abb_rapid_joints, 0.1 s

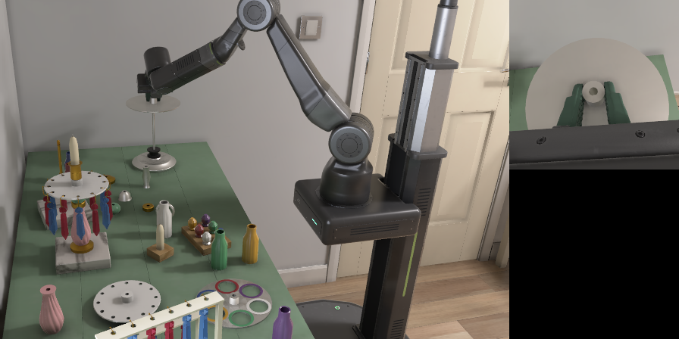R joints 31 48 74 -55 48 -85, 548 -495 244, -2 -69 -72, -100 2 0, 23. Torso joints 449. Base. Camera 785 1353 867, -28 -86 -43, -96 29 6
MoveAbsJ [31.0,48.1,73.7,-54.6,47.8,-85.0], vmax, fine, tool0;
g_MoveTo 23.5;
Set_torso [449.1];
Set_base [0.0,0.0,0.0];

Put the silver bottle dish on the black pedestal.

MoveAbsJ [31.0,48.6,74.0,-55.3,47.4,-84.1], vmax, fine, tool0;
g_MoveTo 0.3;
Set_base [-0.1,0.0,0.0];
